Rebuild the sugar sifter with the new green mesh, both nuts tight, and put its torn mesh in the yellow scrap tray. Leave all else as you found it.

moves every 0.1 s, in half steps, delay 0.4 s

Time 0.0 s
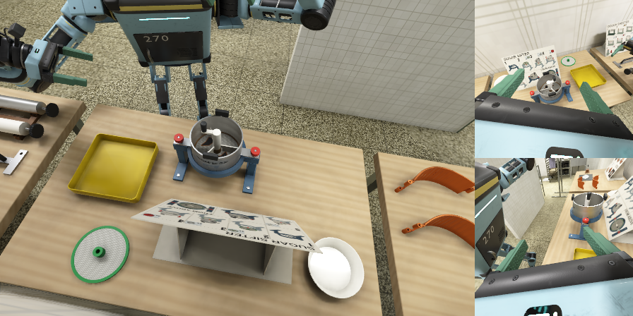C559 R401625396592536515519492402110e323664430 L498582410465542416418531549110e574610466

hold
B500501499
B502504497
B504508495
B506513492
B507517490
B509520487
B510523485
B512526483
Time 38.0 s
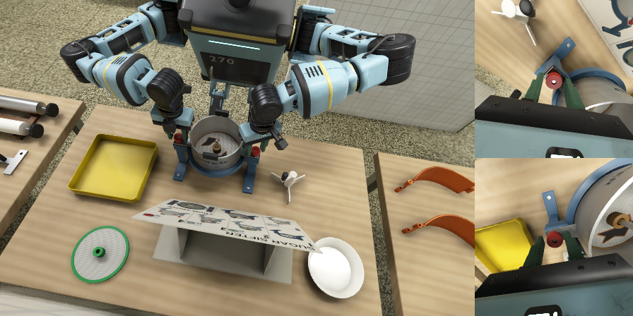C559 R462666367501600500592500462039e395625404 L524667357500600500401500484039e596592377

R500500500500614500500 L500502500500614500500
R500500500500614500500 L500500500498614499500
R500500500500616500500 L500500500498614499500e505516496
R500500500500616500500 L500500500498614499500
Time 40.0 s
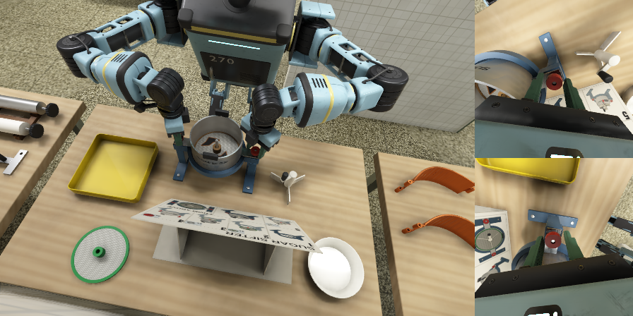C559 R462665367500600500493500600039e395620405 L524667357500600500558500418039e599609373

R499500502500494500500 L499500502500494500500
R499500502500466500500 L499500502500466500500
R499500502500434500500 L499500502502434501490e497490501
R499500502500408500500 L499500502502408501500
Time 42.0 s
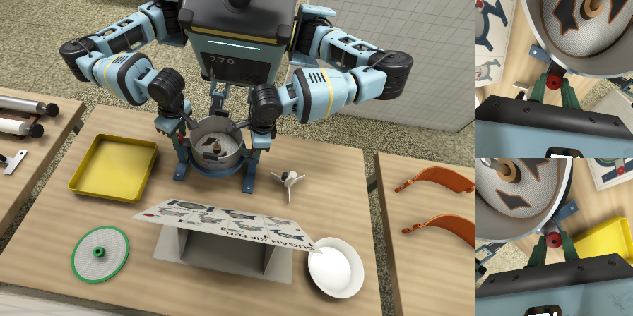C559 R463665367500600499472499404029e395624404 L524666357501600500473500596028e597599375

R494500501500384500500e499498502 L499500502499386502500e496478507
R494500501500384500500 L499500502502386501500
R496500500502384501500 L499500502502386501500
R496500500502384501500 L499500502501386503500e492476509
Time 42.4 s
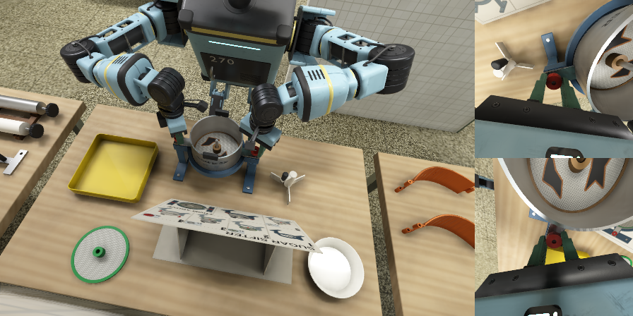C559 R462665367500600499554499416029e395625404 L524666357500600500409500542028e597595376

R496500500500384500500 L499500502501386503500
R496500500500382500500 L499500502501386503500
R497500498500386500500e500498500 L499500502501388503500
R498500499500398500500 L499500502501400503500
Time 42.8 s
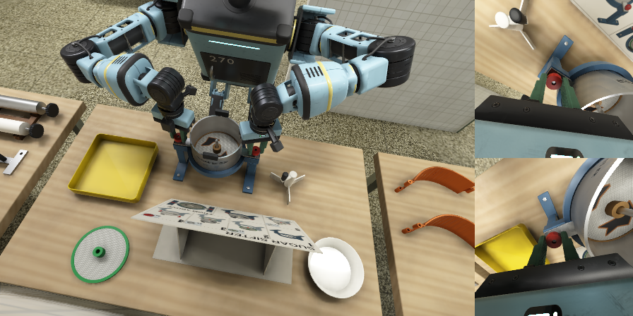C559 R462665367500600500599500486029e395625404 L524666357501600500409501459028e595590377

R498500499500416500500 L499500502501418503500e492478509
R498500499501450498500 L499500502501452503500
L499500502499482502500
hold
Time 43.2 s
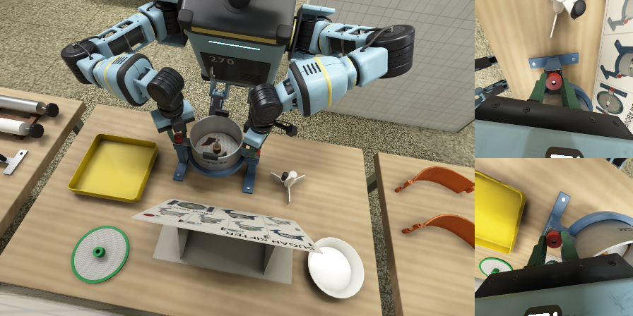C559 R462665367500600500578500563029e395625404 L524666357501600500467501406028e593586379

R500500500500500500500
L500500500500500500500
hold
hold
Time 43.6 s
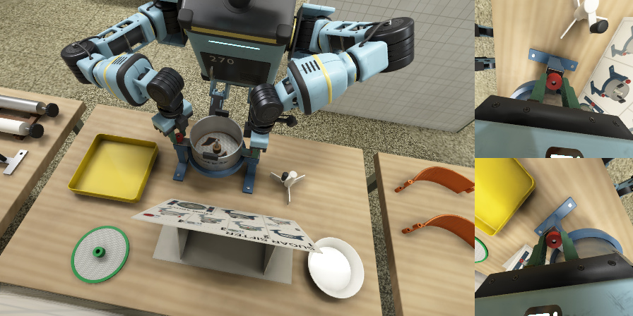C559 R462665367500600500562500578029e395626404 L524666357501600501489501401028e592583380

hold
R500500500500500500510 L500500500500500500511
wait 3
R500500500500502500500 L500500500500504500500
R500500500500526500500 L499500502499530502500
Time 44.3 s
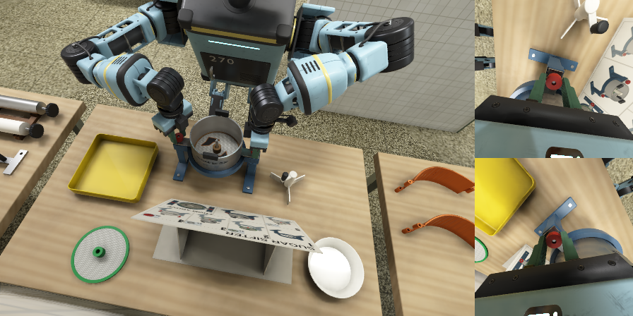C559 R462665367500600500562500578038e395626404 L524666357501600501490501401039e592584380

R500500500500558500500 L499500502499560502500
R500502500502586501500 L500500500500586500500
R500502500502604501500 L500502500498604499500
R500500500500612500500 L498500499498612499500e507520493
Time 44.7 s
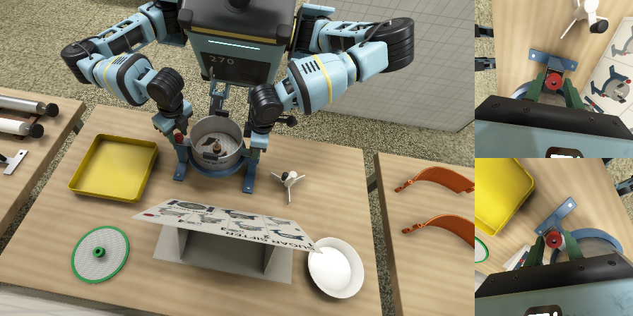C559 R462665367500600500568500573039e395626404 L524666357500600500480500402039e592584380

R500498500499612502500 L500500500498612499500
R500500500499612502500e500492500 L500500500500612500500
R500500500500614500500 L502500501499612497500
R500500500500614500500 L500500500498612499500e506518494
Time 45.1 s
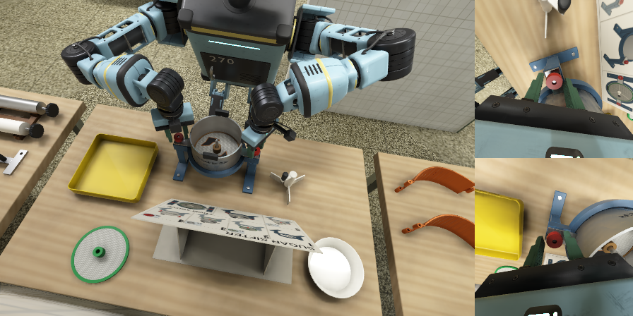C559 R462665367500600500600500509039e395626404 L524666357500600500420500440039e595589378

R500500500500612500500 L498500499500614500500
R500500500499612502500 L500500500500614500500
R500500500499614502500 L500502500498612499500e505514496
R500500500500614500500 L500500500498612499500
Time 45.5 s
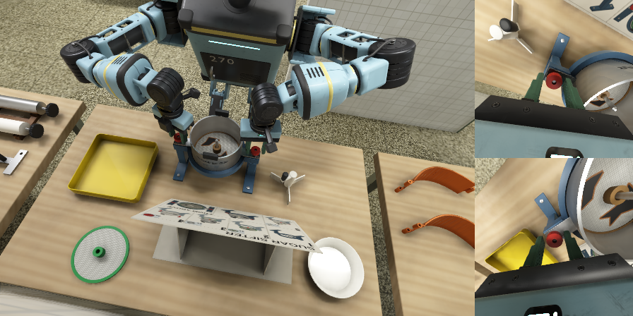C559 R462665367500600500572500431039e395625404 L524666357500600500402500520039e596594376

R500500500500612500500 L499500502498612499500
R498500499500600500500e500492500 L500502500500602500500
R500500500499586502481 L501500498500586500481
R500500500499554502500 L500500500500554500500e500500500
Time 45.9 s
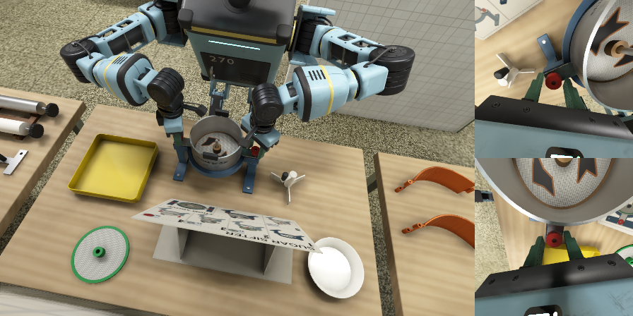C559 R462665367500600500496500400039e395625404 L524666357500600500451500587039e598598375

R500500500500520500500
hold
R500500500500498500500
R500498500500474500500 L499498502500474500500
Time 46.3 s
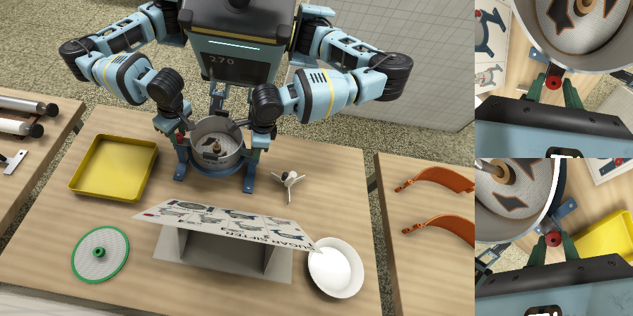C559 R462665367500600500439500421028e395623404 L524666357499600500510500599029e598601375

R500496500500440500500 L499496502500440500500
R500494500500414500500 L499494502500412500500
R500494500501396498500 L499494502502396501500
R500494500501388498500 L499494502502390501500e494478506
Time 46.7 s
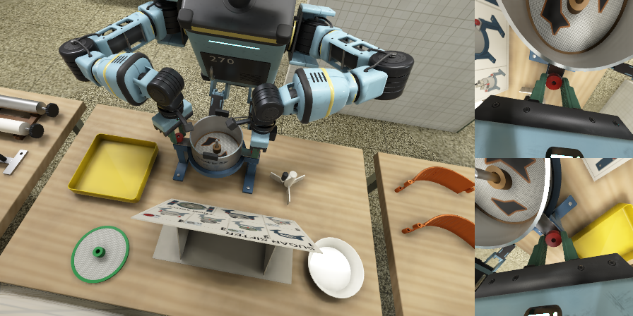C559 R462665367500600500444500417028e395623404 L524666357499600500505500600028e598600375

R502494501501388498500 L499494502502388501500
R501494503501388498500e500496500 L499494502502386501500
R501494503501386498500 L499494502501386503500
R500494504501386498500 L499494502501386503500e495476508
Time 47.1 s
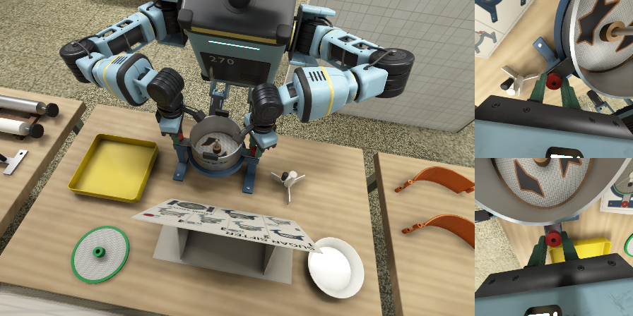C559 R462665367500600500514500401028e395625404 L524666357500600499437501577028e597597375

R500494504503388499500 L499496502501388503500
R500494504503388499500 L499496502501388503500
R500494504503386499500 L499496502501386503500e495476508
R497494505503386499500 L499496502501386503500
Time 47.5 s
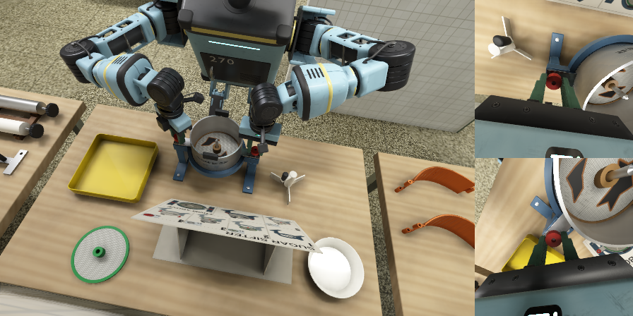C559 R462665366500600499583500445028e395625404 L524666357501600500400501503028e596592377

R497494505503388499500 L499496502501388503500
R497502505502398501500 L499500502501400503500e494478510
R497502505502414501500 L499500502500414500500
R497502505502446501500 L499498502500446500500
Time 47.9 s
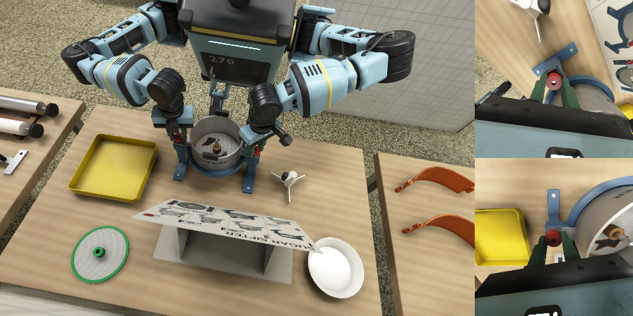C559 R462664366500600499596500526028e396625404 L524666357501600500432501427028e594587378

R495502504502478501500 L499498502500480500500
hold
L499500502500500500500
hold
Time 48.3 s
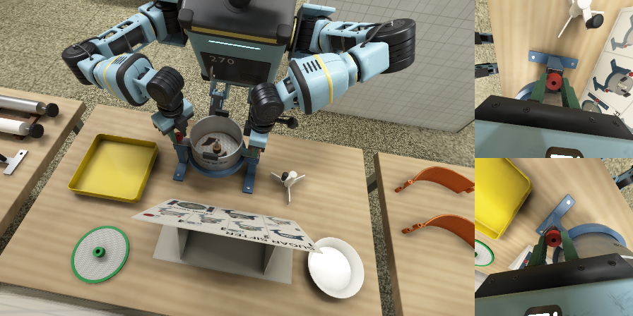C559 R462664367501600499564500577028e396626404 L524666357500600500487500401028e592583380

R495500504
R496488502e501484498 L499482502
R496474502502504501500e500466500 L502462501500504500500
R485478517501522503500e485462512 L511460509500524500500
R472498534501544503500e469478528 L522472518500550500500e540520504
R457526554500568500500e448504546 L535498527500576500500
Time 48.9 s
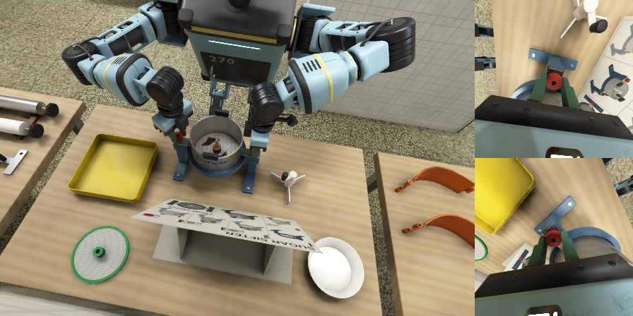C559 R462664367501600500562500579028e396625404 L524665357500600500488500401028e592583381

R445546569500586500500 L545522530499596497500
R441562576500592500500 L548538537499606497500
R442574575502590501500 L547548538499608497500
R452584562503578499500 L548558537500606500500
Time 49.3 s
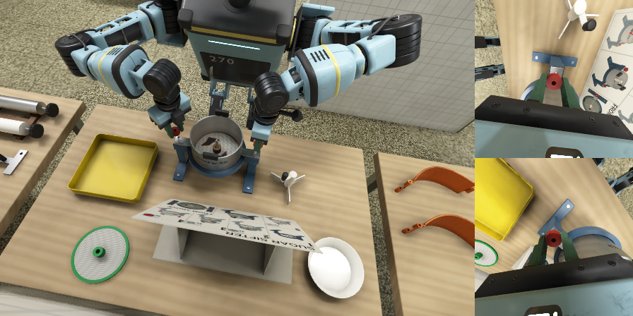C559 R458662372500600500578500563028e389621409 L527658360500600500462500407028e600586382

R463596548500562500500 L549568535500606500500e549546512
R475596532500540500500 L547584534500602500500e543548510
R488584516500520500500 L542598531499594497500e529552502
R495562504 L528602522498568499500e513550494
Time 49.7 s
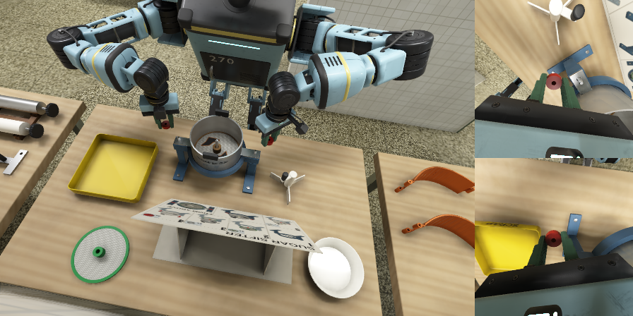C559 R446676387500600500600500501028e376629425 L537667368500600500408500461028e612595383

R498542499 L516596512500538500500
R500522500 L507572504500516500500
R500510500 L502546501
R500504500 L500524500
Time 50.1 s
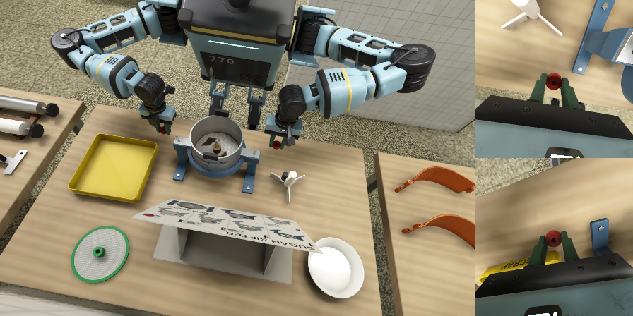C559 R441696393500600500597500475028e374637431 L547687375500600500405500532028e619606384

L500512500
L500506500500500500500
hold
hold
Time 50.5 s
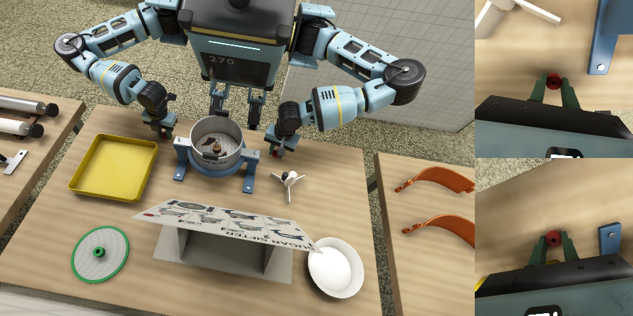C559 R441700393500600500597500475028e374638431 L548700376500600500410500543028e617612382

L500500500
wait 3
R500502500500500500518 L500500500500500500518
hold
hold
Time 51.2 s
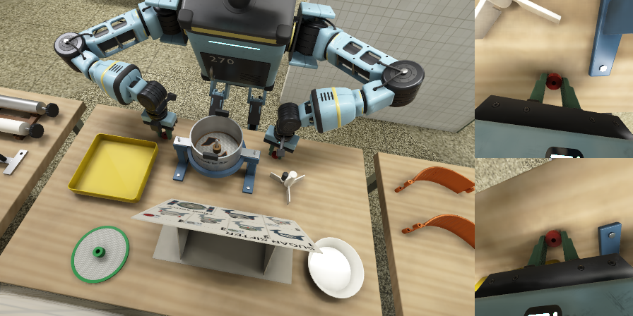C559 R441700393500600500597500475028e374638431 L548701376500600500410500543028e618613382

R500500500
R500496500 L500496500
R500478500500502500500 L500480500
R498456496499510497500 L498456499500502500500
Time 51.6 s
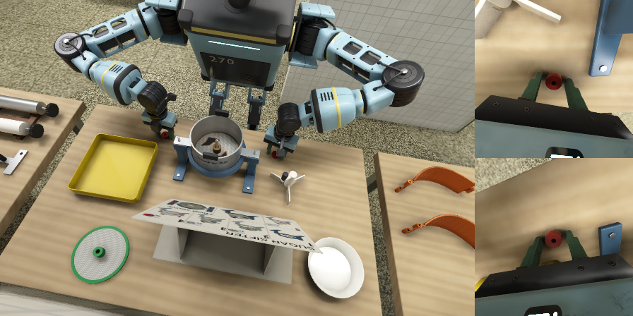C559 R441700393500600500597500475046e374639431 L548701376500600500410500543046e618613382

R494438487496540491500 L493426500501506503500
R489428476494570482506 L485402502499510506500e514452523
R486424470493586477500 L472394504498518511500e503448521
R485424467494594472500 L456396506499530513494
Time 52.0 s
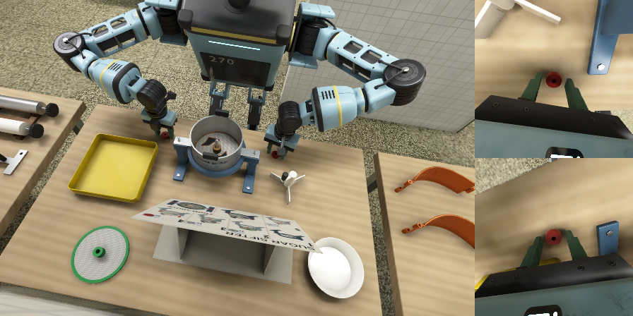C559 R441696392501600499596499472046e373637431 L548696376500600500410500543046e619610383

R484426464495596471500 L441402508496540518500
R484428464496596469500e486474538 L428410510495548523500
R484428464498594466500 L416418509492556528500
R482428465499594464500 L408426511490562531500
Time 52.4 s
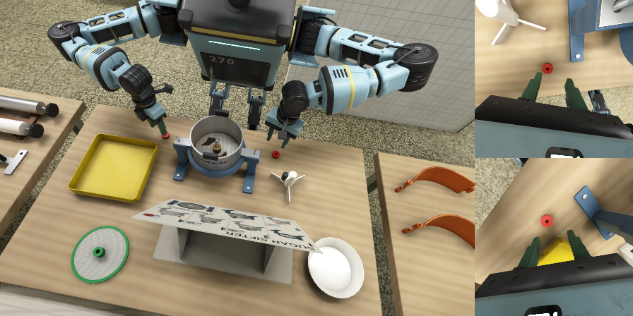C559 R438679387515598490562483423052e369631439 L542674377492600499417494556040e620600387

R480428464500594462500 L400434513486566534500
R481428462499592460500 L397438514481566538500e466500479
R481428462499588457500 L397442514478564538500e465506476
R482430465499582457500 L405448512478558536500e462510474
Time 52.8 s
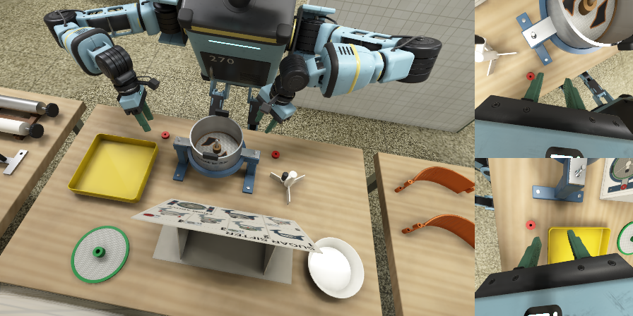C559 R434663379526593473491475404052e366627447 L525656379473596500449485584040e616596386

R485444472499566464500 L421462510481548531500
R488462481500546474500 L441478508485536524500
R493478489501526484500 L466494505491520515500
R497490493500514493500 L487500502496508507500
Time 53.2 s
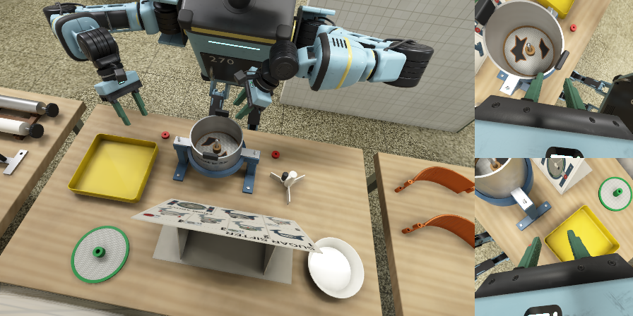C559 R430647371531583454428488432052e364624452 L503643382449586505497492600040e608597380

R501498498499506497500 L497502501
R502500501 L500502500
hold
hold
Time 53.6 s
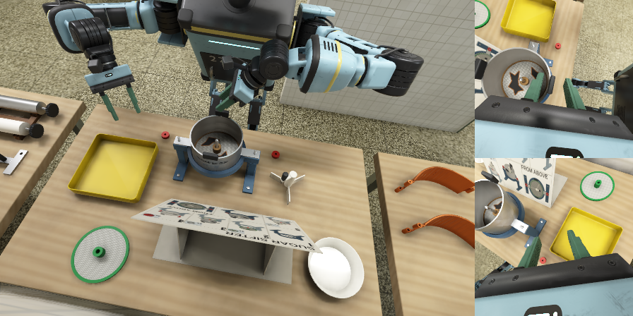C559 R428642368530579446413500451052e364623453 L494640383440580509515501599040e604600377

L500514500
L500530500
L501540498
L501542498500502500500
L500542500
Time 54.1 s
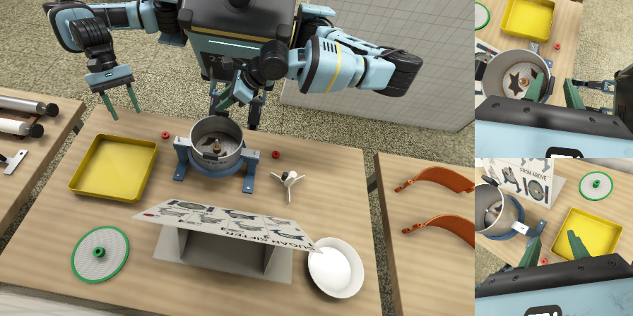C559 R429642368530579446413500451052e364623453 L494641383440580509515500599040e604601377

L498536499e500514496
L500524500e501506498
L500512500e498504499
Re499494502 L500506500e501504498
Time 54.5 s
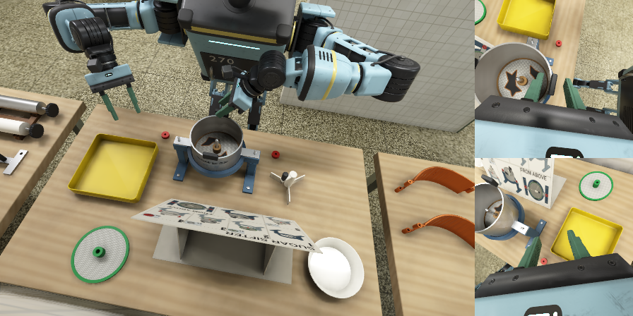C559 R429642368530579446413500451052e364623453 L494650383441580510516500599040e604605376

L500502500
hold
hold
hold
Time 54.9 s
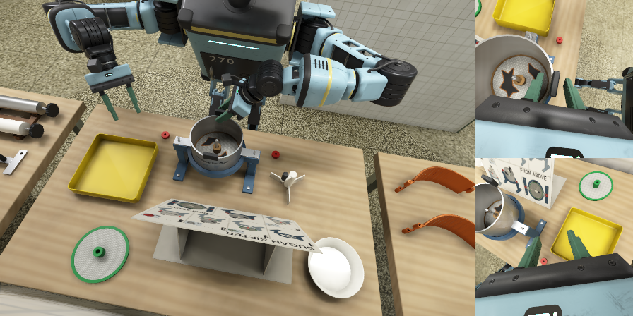C559 R429642368530579446413500451052e364623453 L494654383441580510516500599040e604607375

L500500500500502500460
hold
hold
hold
hold
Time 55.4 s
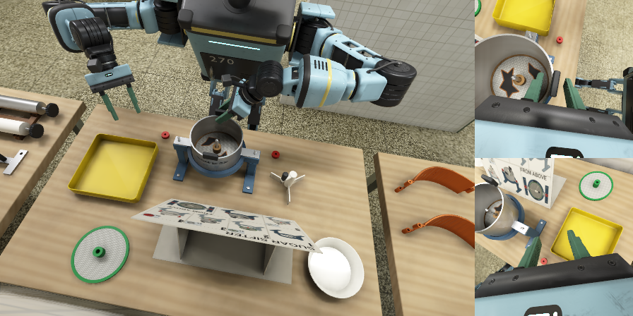C559 R429642368530579446413500451052e364622454 L494654383441580510516500599040e604607375

hold
L500496500
L500476500
L500450500
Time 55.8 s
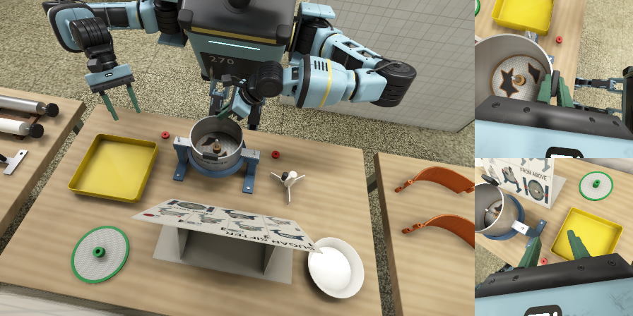C559 R429642368530579446413500451052e364622454 L494654383441580510517500599012e604607375

L498426499e501464510
L504412498497498501500e503460514
L519410493497492501500e517458522
R500500500 L538418481498484503500e537466532
L568444467498470503500e566482546
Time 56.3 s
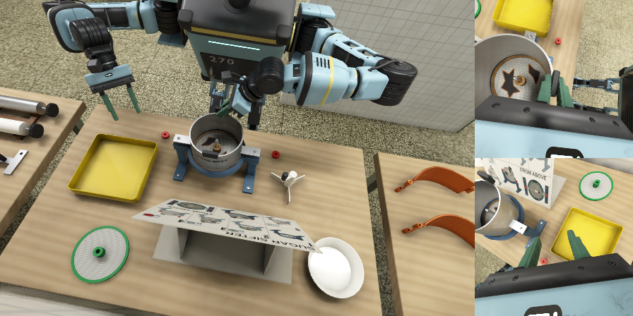C559 R429642368530579446413500451052e364622454 L494648383441580511517499599012e604603376

L595474453497456501500e587500557
L609502450497450501500e595518564
L611520446497450501500e590526568
L611530446498452499500
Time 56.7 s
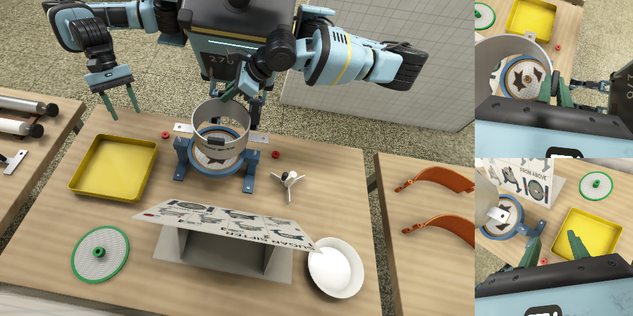C559 R428642368530579446413500451052e364622454 L500630380440580505508499600012e612596383

L610534448498452499500
L612536449498450499500
L614536449498450499500
L614538449498452499500
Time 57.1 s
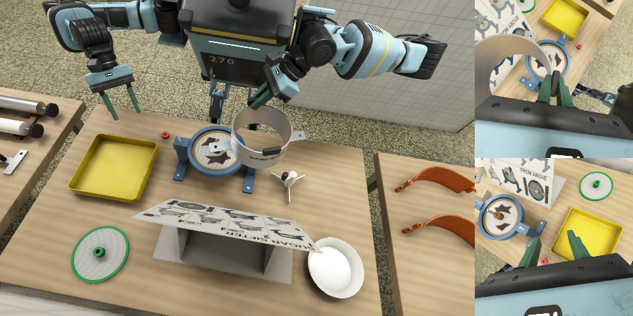C559 R429641368530579446413500451052e364622454 L523631369442580483471500596012e631601397

L613538450498452499500
L612544452498452499500
L608552452499452497500
L599566458499456497500
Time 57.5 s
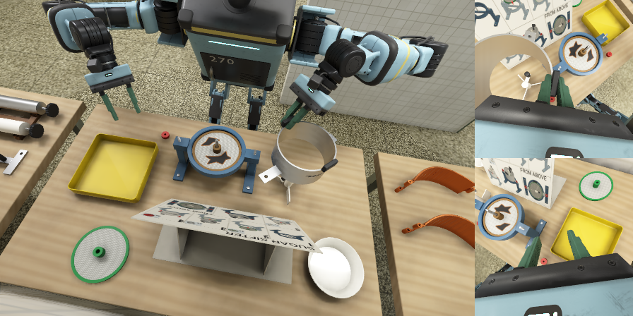C559 R429642368530579446413500451052e364622454 L548639358452580463438499578012e644612411

L587580462499462497500
L569596472499472497500
L550606480499480497500
L531602488499488497500
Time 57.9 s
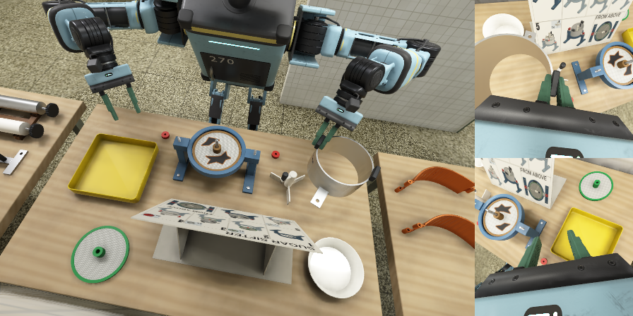C559 R429642368530579446413500451052e364622454 L571649348468580449414499551012e649620423

L514588497499494497500
L503564499
L499540502
L499520502
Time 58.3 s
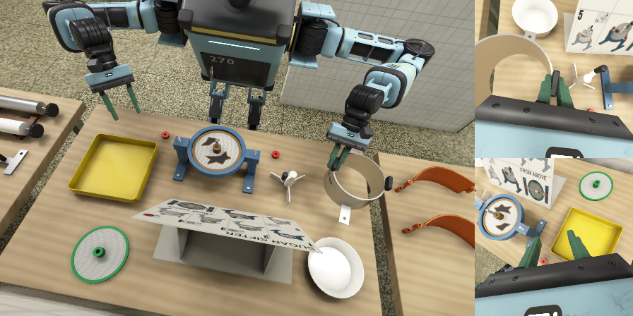C559 R429642368530579446413500451052e364622454 L585670342479580443406499534012e651625428

L500512500499500497528
hold
hold
hold
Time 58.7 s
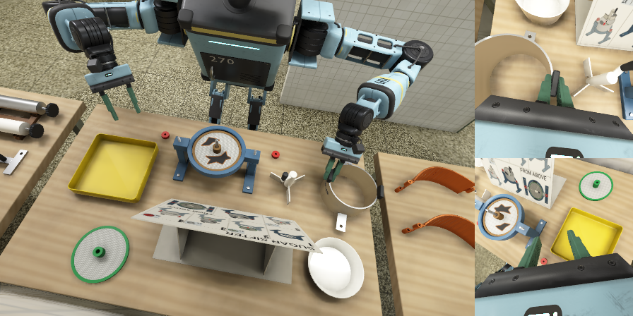C559 R429642368530579446413500451052e364622454 L586683342480580443405499532012e651626427

hold
hold
R525504497500498500496 L499480502
R555508494500496500500 L499458502
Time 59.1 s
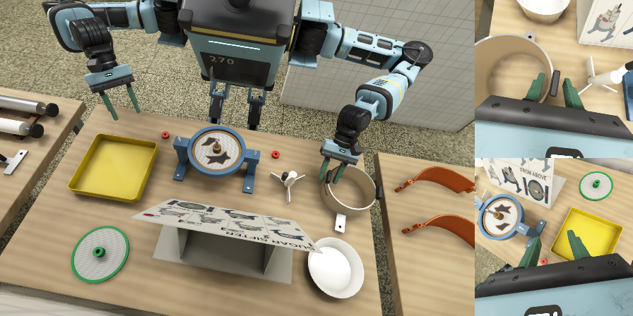C559 R429642368530579446413500451052e364622454 L586683342481580443405500532040e650626426

R587514488500492500500 L500446500
R608518485500492500500 L500450500
R620520485500490500500e543502397 L501466498
R622520486500490500500e555494396 L501484498
R622520486500490500500
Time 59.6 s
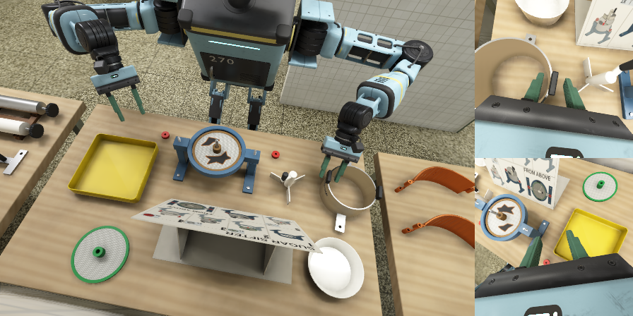C559 R437643367531579447414500449048e367623445 L586678342481580443405500532040e651625427

R622518486500490500500 L500498500
R619520487500492500500
R610518486500492500500
R586514490500492500500e564498443
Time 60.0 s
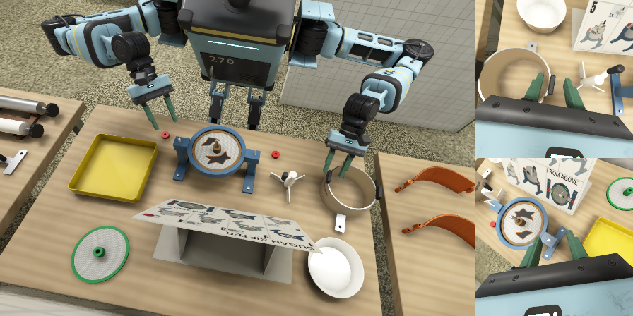C559 R463647364535579450418500443048e378623422 L586671342481580443405500532040e651624427

R558508494
R533504497
R514502500
R503500499500498500500
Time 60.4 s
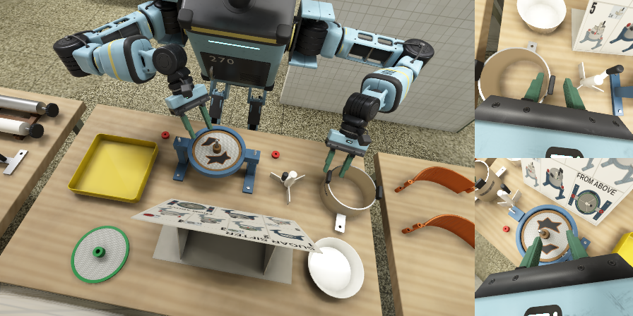C559 R488651361538580453422500438048e395624405 L586671342481580443405500532040e651625427

hold
hold
R500500500
R500504500
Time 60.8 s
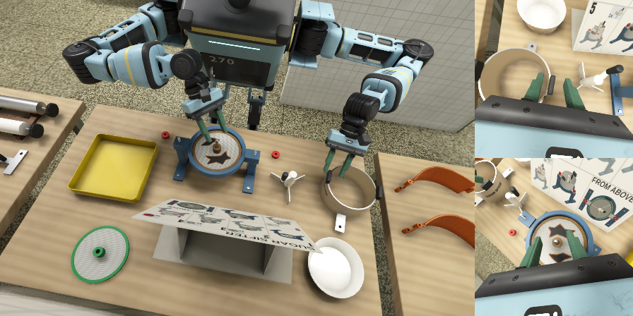C559 R494652361538579453422500437048e398624402 L586671342481580443405500532040e651625427

R500520500
R500538500
R501550498
R501554498
R498554499
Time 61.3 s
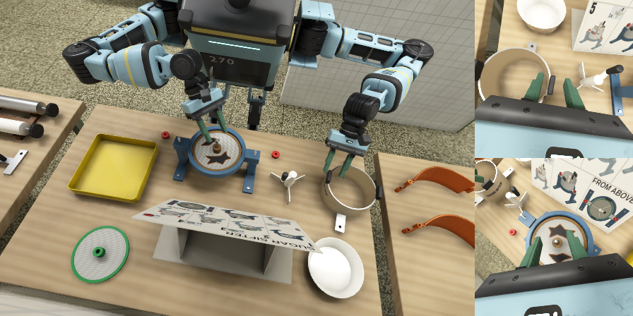C559 R494653361538579453423500436048e398625402 L586671342481580443405500532040e651625428

R498548499
R500532500
R500516500
R500506500e500494500
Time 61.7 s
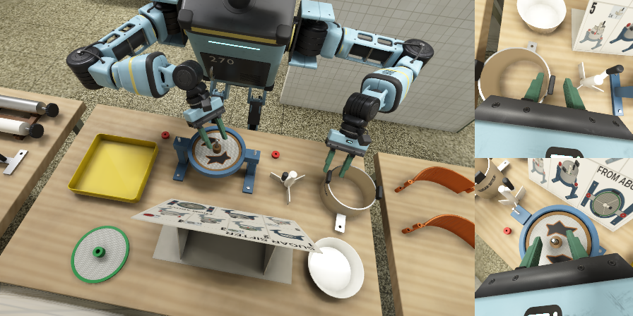C559 R494664360538580453423500436048e398632403 L586671342481580443405500532040e651625428

Re500494500
hold
R500500500500500500468
hold
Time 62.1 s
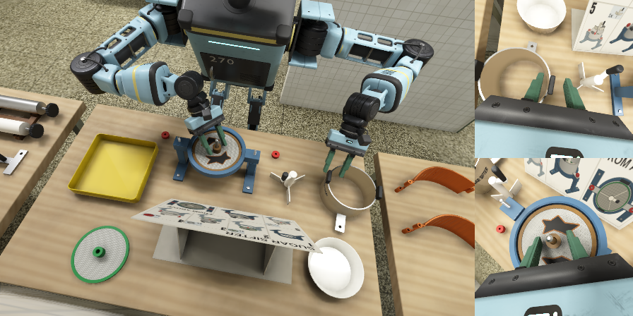C559 R494670360538579453423500436048e397634403 L586671342481580443405500532040e651625428

hold
hold
hold
hold
